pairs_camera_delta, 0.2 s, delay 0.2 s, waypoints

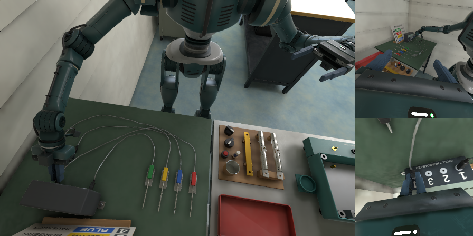R -411 203 582, -14 93 34, 99 16 -2, 11. L 422 -167 543, -93 37 -7, -34 -75 56, 110. Base. Camera 675, 6 -51 -86

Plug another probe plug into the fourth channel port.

R: position x=-2 y=+9 z=-5 rotation rx=+0.1 ry=+0.7 rz=+0.4 grip=-11 | L: position x=+0 y=+1 z=+0 | base forward=+0 left=+0 turn_left=+0.0
